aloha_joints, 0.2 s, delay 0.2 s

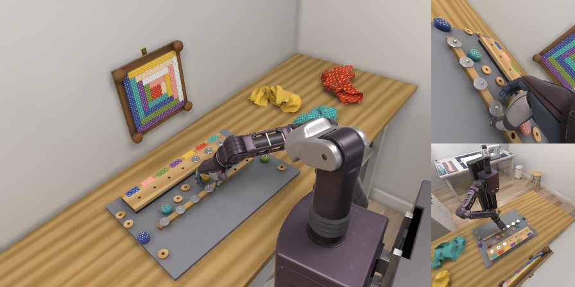R joints 59 66 -65 119 49 -66 49, 493 -227 47, 2 0 -100, 99 12 2, 42, tips 12 12 105, 20 66 105, 5 66 105, -9 34 55, -18 33 50. Torso joints 595. Base. Camera -37 399 881, 47 -62 -63, -83 -55 -9
[1.027, 1.144, -1.136, 2.075, 0.859, -1.150, 0.855, 0.52, 0.012, 0.012, 0.105, 0.020, 0.066, 0.105, 0.005, 0.066, 0.105, -0.009, 0.034, 0.055, -0.018, 0.033, 0.050, 0.595, 0.000, 0.000, 0.000]

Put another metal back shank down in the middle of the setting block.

[0.999, 1.137, -1.146, 2.061, 0.830, -1.123, 0.860, 0.52, 0.012, 0.012, 0.105, 0.020, 0.066, 0.105, 0.005, 0.067, 0.105, -0.009, 0.034, 0.055, -0.017, 0.033, 0.050, 0.595, 0.000, 0.000, 0.000]
